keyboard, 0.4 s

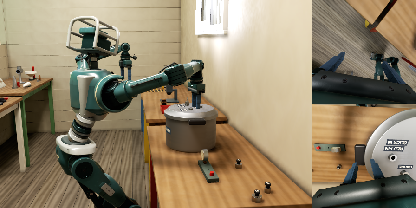R 208 357 1664, 0 100 1, -32 -1 95, 38. L -211 278 2243, 0 100 0, 49 0 -87, 110. Base. Camera 629, 0 20 98, 100 1 0

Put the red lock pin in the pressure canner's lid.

R> d10 f40 s87 q41
